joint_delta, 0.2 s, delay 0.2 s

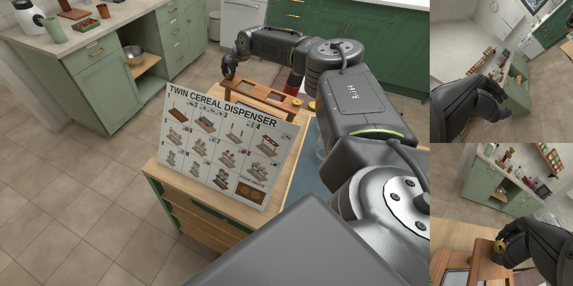R joints 88 50 -104 49 98 -41 3, 673 -459 183, 0 0 -100, 100 -7 0, 22, tips 13 20 104, 20 54 105, 3 55 105, -8 34 50, -18 33 46. L joints 115 73 -93 97 102 -51 -9, 572 330 455, 36 -11 -93, -79 50 -36, 16, tips 13 -25 105, 20 -53 105, 5 -54 106, -8 -34 55, -18 -33 50. Torso joints 855. Base. Head -33 52. Camera 118 -40 638, 52 -33 -79, -54 -84 0

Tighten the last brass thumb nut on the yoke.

R513502477519460504583485t503531487i498484494m501485493r499501497l500501498 L500500500500500500500501t500500500i500500500m500500500r500500500l500500500 B500500500
